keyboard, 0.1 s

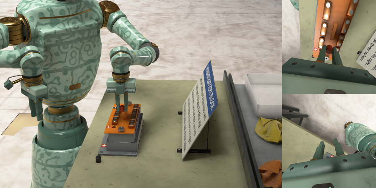R -382 658 1427, 0 100 1, -65 -1 76, 31. L -88 718 1613, 0 100 1, 100 0 -9, 20. Base. Camera 875, -1 38 93, 100 2 0

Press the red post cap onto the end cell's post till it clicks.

L> a8 f7 s12 x19
